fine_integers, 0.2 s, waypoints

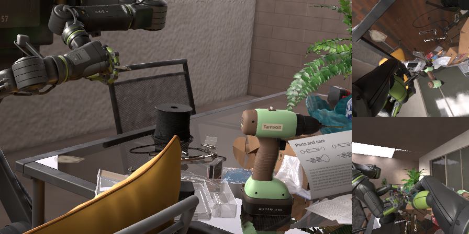R 468 -41 252, -21 88 -42, 56 46 69, 0, tips 16 41 125, 18 52 126, 6 45 62, -10 43 56, -22 42 51. L 467 9 241, 100 3 3, -3 13 99, 0, tips 18 -36 107, 19 -53 108, 6 -45 62, -10 -43 56, -22 -41 51. Camera 1436 -1062 481, -57 78 -24, 80 60 7
46774,-4092,25206,-5350,-22372,-13153,0,1620,4111,12473,1789,5181,12581,645,4528,6243,-1026,4287,5561,-2203,4199,5097,46661,858,24092,10794,12590,11470,0,1846,-3570,10651,1891,-5272,10827,640,-4534,6230,-1032,-4315,5561,-2187,-4148,5092

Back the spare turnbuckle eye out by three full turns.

46739,-4035,25241,-2861,-24676,-14492,49,1898,5290,12060,1844,4158,12166,647,4448,6296,-1060,4233,5588,-2160,4203,5116,46670,862,24129,10794,12587,11462,34,2014,-4594,10139,2169,-4123,10026,638,-4540,6229,-1056,-4348,5538,-2136,-4113,5128
